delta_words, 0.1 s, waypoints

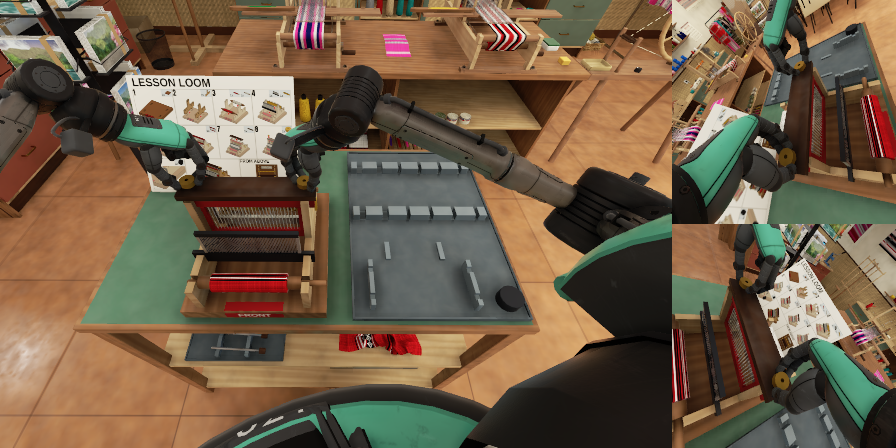R -56 387 405, 0 100 1, -68 0 73, 20, tips 15 29 124, 24 64 126, 6 64 125, -10 40 59, -21 40 53. L -274 387 406, -1 100 0, -85 -1 -53, 20, tips 15 -28 124, 24 -64 125, 6 -63 125, -10 -40 61, -21 -40 55. Base. Head -20 51. Camera 1428, 1 79 62, 100 -1 0

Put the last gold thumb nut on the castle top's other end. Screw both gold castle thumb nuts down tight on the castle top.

R left 1 up 1 tipaway 1 cw 22 close 15t501505499i500498499m501498499r500500500l500500499 L right 2 up 1 cw 22 close 14t500497500i500502500m500503499r500500500l500500499 B500500500 E504498
